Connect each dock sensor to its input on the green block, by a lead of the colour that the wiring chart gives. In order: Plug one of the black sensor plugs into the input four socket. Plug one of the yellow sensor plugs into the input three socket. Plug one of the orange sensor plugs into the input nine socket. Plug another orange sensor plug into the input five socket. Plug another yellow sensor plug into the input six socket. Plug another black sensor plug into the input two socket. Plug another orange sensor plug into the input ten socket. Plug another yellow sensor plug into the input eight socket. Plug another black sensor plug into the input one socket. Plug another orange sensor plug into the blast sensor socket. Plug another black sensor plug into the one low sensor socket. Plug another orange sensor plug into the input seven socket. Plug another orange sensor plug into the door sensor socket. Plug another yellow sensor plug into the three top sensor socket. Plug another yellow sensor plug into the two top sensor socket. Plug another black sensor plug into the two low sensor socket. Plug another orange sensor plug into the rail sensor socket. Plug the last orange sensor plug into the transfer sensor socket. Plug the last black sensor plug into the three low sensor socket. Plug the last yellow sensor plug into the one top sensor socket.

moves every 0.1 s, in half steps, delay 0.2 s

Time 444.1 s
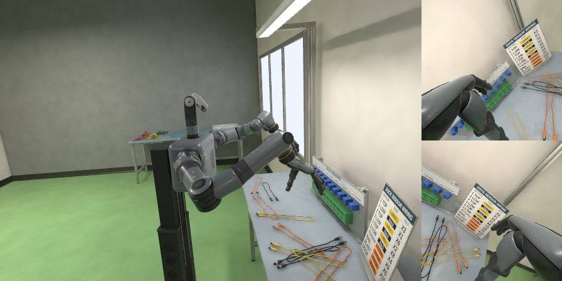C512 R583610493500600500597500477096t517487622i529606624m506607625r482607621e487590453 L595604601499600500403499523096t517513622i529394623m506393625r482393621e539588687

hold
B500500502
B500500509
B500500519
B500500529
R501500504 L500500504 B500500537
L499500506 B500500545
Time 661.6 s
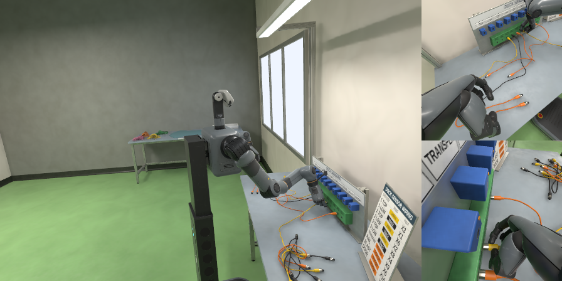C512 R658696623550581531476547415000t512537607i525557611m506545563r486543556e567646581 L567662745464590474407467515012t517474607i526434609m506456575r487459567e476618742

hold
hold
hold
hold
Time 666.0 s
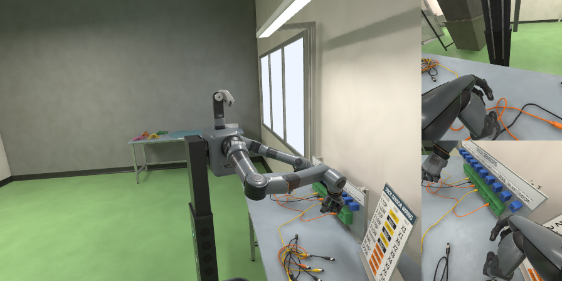C512 R623665537459591508579531553012t517526608i526566609m506544575r487541567e537609505 L609688659486589543575480564012t517474607i526434609m506456575r487459567e567618698

R500500500500500500500
hold
hold
hold
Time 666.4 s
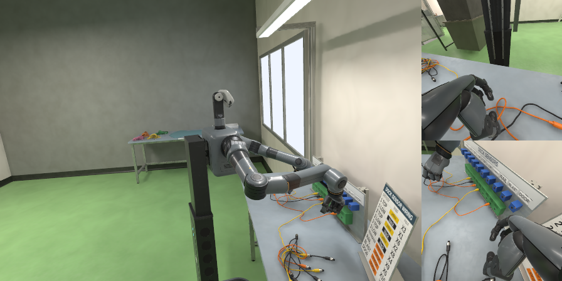C512 R623665537459591507578531554012t517526608i526566609m506544575r487541567e537608505 L609688659486589543575480564012t517474607i526434609m506456575r487459567e567618698

B500500495
B500500486
B500500474
R498500498 B500500463
R497500495 L499498496 B500500454
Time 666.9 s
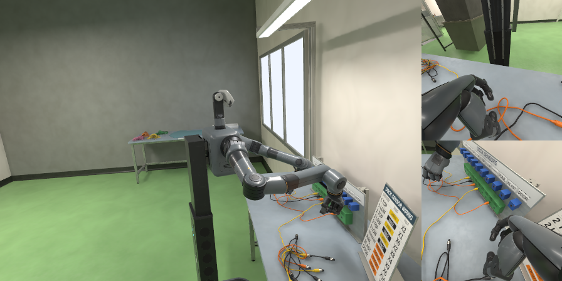C512 R621665534459591508580532552012t517526608i526566609m506544575r487541567e536608504 L610688656487589544576481562012t517474607i526434609m506456575r487459567e568618697

B500500446
B500500439
L500500498500502500500 B500500432
B500500427
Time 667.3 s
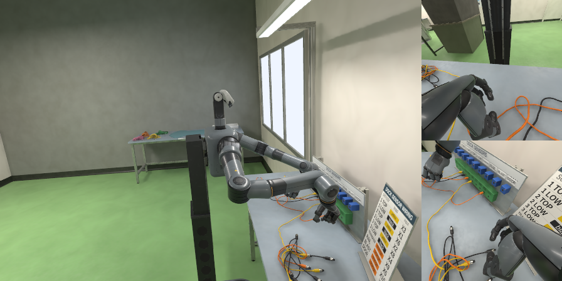C512 R607665516460591514586532540012t517526608i526566609m506544575r487541567e519608500 L613688639494589545584481550012t517474607i526434609m506456575r487459567e577618687

R498500498 B500500423
B500500421
B500500420
B500500420
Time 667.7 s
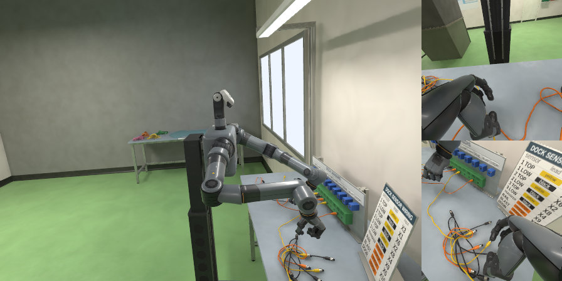C512 R580665495464591522593532520012t517526608i526566609m506544575r487541567e492608498 L614688612504589545594481530012t517474607i526434609m506456575r487459567e589618668

B500500422
B500500424
B500500429
B500500435
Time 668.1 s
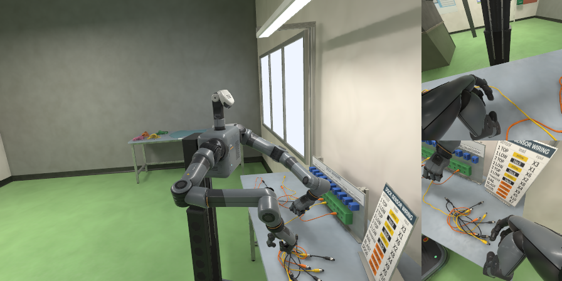C512 R547665478471591530595531497012t517526608i526566609m506544575r487541567e463608502 L608688585515589543598481507012t517474607i526434609m506456575r487459567e597618644

R501498502 B500500443
B500500451
L502500503 B500500459
B500500469
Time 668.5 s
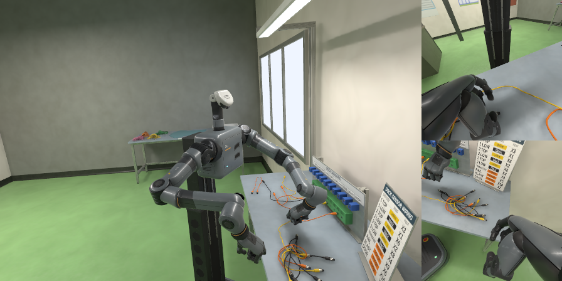C512 R519665471477591535593531479012t517526608i526566609m506544575r487541567e439608511 L599688564523589540597480488012t517474607i526434609m506456575r487459567e599618624

R503500500 B500500480
L501500502 B500500490
R504500502 L502500503500498500500
hold
